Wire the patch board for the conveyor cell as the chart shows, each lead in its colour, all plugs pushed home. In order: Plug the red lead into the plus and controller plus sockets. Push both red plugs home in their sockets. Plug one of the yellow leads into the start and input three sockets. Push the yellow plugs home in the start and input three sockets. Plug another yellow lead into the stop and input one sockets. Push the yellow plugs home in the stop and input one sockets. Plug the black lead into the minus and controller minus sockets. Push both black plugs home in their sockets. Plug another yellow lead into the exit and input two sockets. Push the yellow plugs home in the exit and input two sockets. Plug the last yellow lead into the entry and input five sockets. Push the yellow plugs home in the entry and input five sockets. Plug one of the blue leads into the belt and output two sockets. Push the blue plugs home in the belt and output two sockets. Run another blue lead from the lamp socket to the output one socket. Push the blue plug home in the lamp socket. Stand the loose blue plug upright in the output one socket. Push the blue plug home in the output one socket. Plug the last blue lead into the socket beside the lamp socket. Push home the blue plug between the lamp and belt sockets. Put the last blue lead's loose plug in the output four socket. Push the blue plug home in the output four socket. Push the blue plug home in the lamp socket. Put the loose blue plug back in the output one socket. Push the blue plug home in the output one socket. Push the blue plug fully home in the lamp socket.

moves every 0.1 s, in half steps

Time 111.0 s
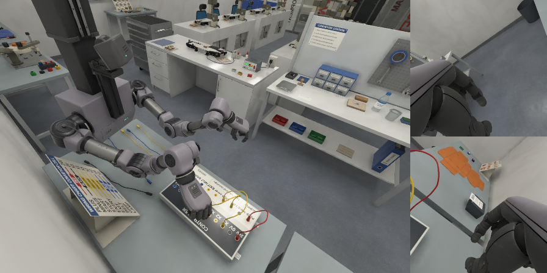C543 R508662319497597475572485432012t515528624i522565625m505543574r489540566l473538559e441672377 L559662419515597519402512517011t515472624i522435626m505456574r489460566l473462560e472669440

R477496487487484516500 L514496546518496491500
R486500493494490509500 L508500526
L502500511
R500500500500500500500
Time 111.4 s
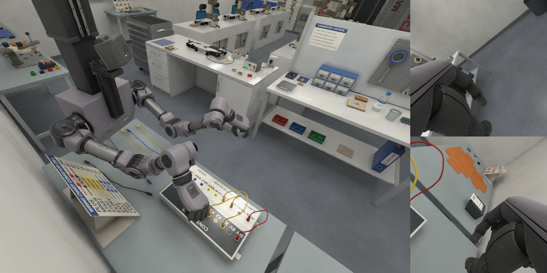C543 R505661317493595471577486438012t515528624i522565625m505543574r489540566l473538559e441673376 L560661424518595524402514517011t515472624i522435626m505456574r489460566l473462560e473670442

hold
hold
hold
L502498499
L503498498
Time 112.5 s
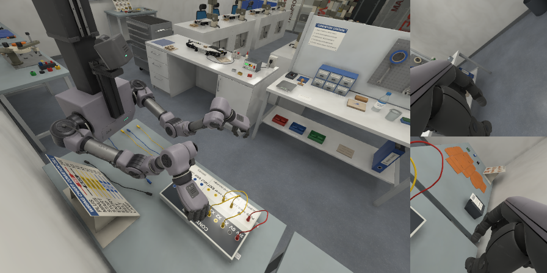C543 R505661317493595471576486437012t515528624i522565625m505543574r489540566l473538559e441673377 L560661423518595524402514517011t515472624i522435626m505456574r489460566l473462560e473670442

B492518482
B490524476
B487531469
B485536463
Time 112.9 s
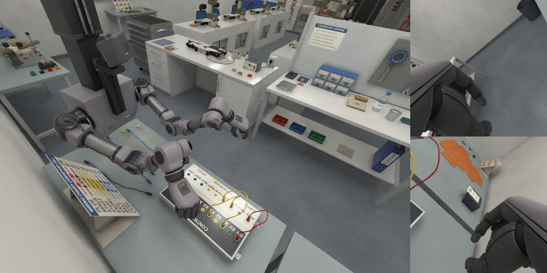C543 R496661319491595471572486432012t515528624i522565625m505543574r489540566l473538559e436673383 L559661421519595523404514524011t515472624i522435626m505456574r489460566l473462560e473670446

B483542458
B481547453
B479552448
B478557443
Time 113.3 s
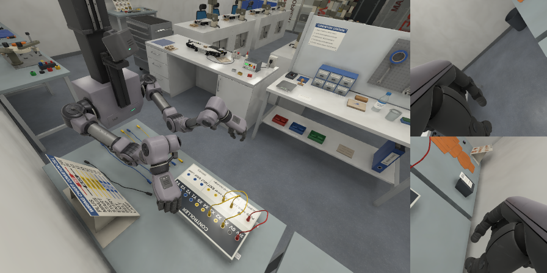C543 R480661325488595473562486423012t515528624i522565625m505543574r489540566l473538559e429673396 L555661418522595521408514536011t515472624i522435626m505456574r489460566l473462560e474670454

B477561440
B476564437
B475567433
B475568432
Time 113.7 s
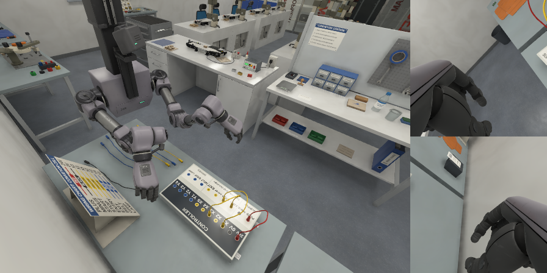C543 R459661337483595476548486413012t515528624i522565625m505543574r489540566l473538559e422673415 L550661414525595516416514552011t515472624i522435626m505456574r489460566l473462560e476670464

B474571430
B473571430
B473573427
B474571429
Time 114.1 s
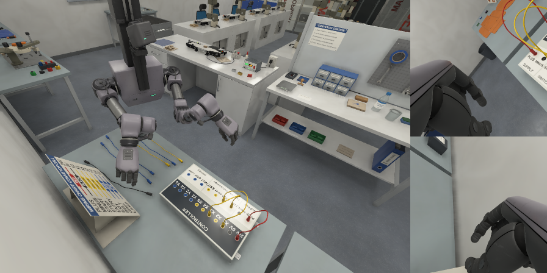C543 R441661351479595479531486406012t515528624i522565625m505543574r489540566l473538559e418673438 L544661411528595512426514566011t515472624i522435626m505456574r489460566l473462560e481670474

B473573427
B473570430
B474570431
B475566434
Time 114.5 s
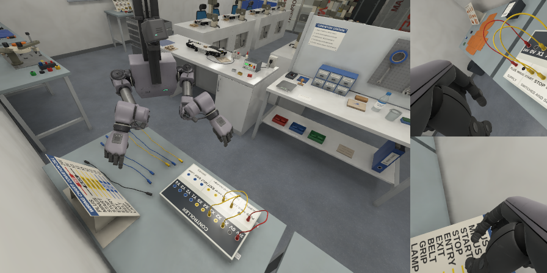C543 R423661371475595484512486402012t515528624i522565625m505543574r489540566l473538559e419673461 L537661409530595506441514580011t515472624i522435626m505456574r489460566l473462560e488670484

B476562438
B477559440
B479556445
B480552448
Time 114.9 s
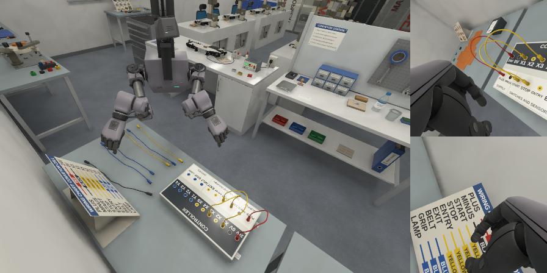C543 R411661394472595489492486401012t515528624i522565625m505543574r489540566l473538559e423673480 L530661409530595500458514590011t515472624i522435626m505456574r489460566l473462560e495670491

B481546453
B483541458
B485536464
B488530470
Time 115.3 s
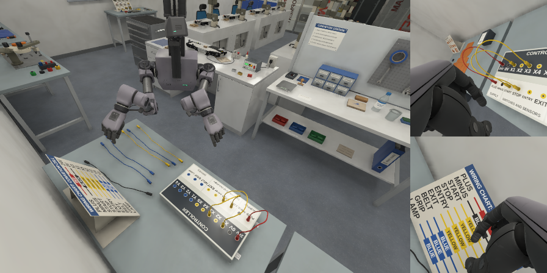C543 R406661409471595492480486403012t515528624i522565625m505543574r489540566l473538559e428673493 L525661409530595496469514594011t515472624i522435626m505456574r489460566l473462560e501670495

B490523477
B493516483
B495511489
B498505494
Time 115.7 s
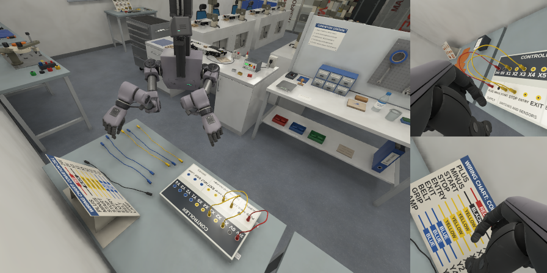C543 R404661416471595494475486404012t515528624i522565625m505543574r489540566l473538559e431673499 L523661410530595494475514596011t515472624i522435626m505456574r489460566l473462560e503670496

B504500490
B512497476
B520496459
B526495445
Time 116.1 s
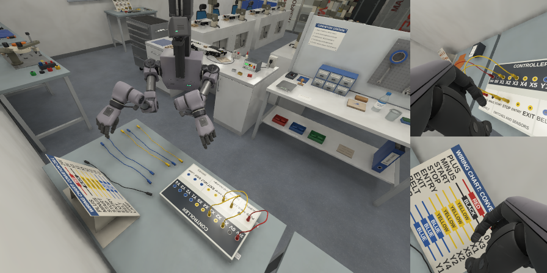C543 R393661416470595496469486406012t515528624i522565625m505543574r489540566l473538559e425673497 L511661403529595492481514597011t515472624i522435626m505456574r489460566l473462560e497670491

B531493434
B533492429
B534492428
B530493435
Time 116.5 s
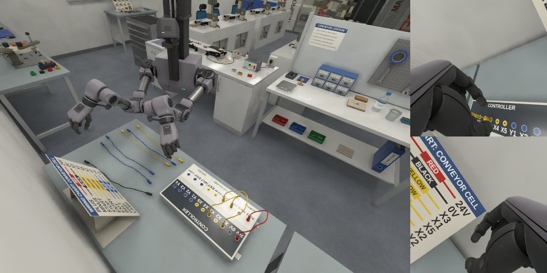C543 R356661422470595501451486414012t515528624i522565625m505543574r489540566l473538559e404673495 L470661385527595487500514599011t515472624i522435626m505456574r489460566l473462560e474670475

B526494446
B519496460
B511498475
hold
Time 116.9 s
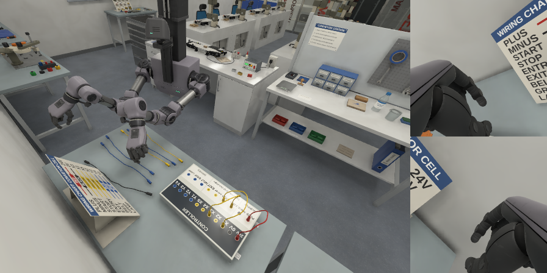C543 R334661429471595505441486421012t515528624i522565625m505543574r489540566l473538559e390673496 L442661379525595484512514598011t515472624i522435626m505456574r489460566l473462560e457670467

hold
hold
hold
hold
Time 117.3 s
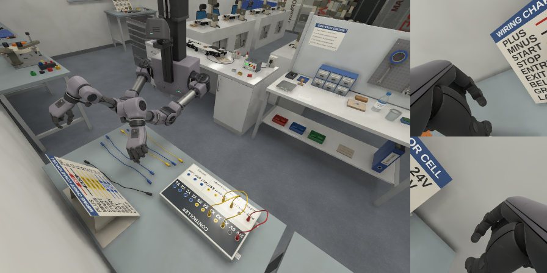C543 R335661430471595505441486420012t515528624i522565625m505543574r489540566l473538559e391673496 L443661379525595484512514598011t515472624i522435626m505456574r489460566l473462560e457670467

hold
hold
hold
hold
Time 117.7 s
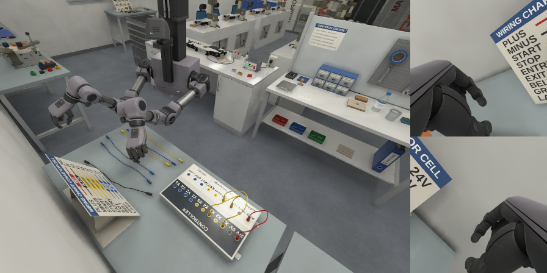C543 R335661430471595505441486421012t515528624i522565625m505543574r489540566l473538559e391673496 L443661379525595484512514598011t515472624i522435626m505456574r489460566l473462560e457670467

R502522499503500508500 L499522498497500492500
R505548497508500516500 L498548497493500483500
R508580494512500525500 L494580499492498474500
R510596493514500532500 L494596499491498468500
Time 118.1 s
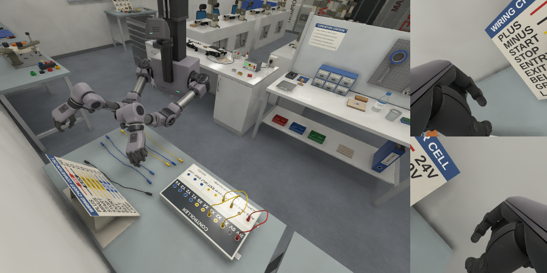C543 R335669429461592510442484420012t515528624i522565625m505543574r489540566l473538559e395680498 L443669378535592480513516598011t515472624i522435626m505456574r489460566l473462560e456676470

R510610493515500533500 L492610498489498466500
R512612492514500532500 L492610498488498467500
R512612492512502528500 L489612498490498471500
R512610492511500524500 L489612498491500475500
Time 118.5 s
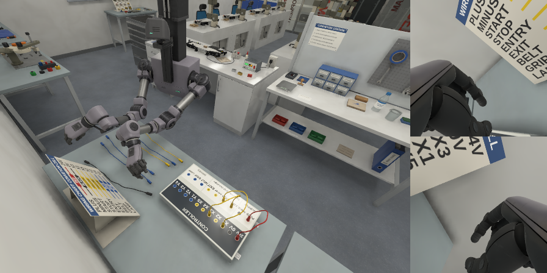C543 R336692428442579519446480419012t515528624i522565625m505543574r489540566l473538559e404694504 L442692378555579475516520597011t515472624i522435626m505456574r489460566l473462560e456687478

R510608493509500521500 L492608498491500479500
R508608494507500514500 L493608500494500484500
R505612497504500509500 L496612501498500489500
R502606499502500506500 L500606500498500494500
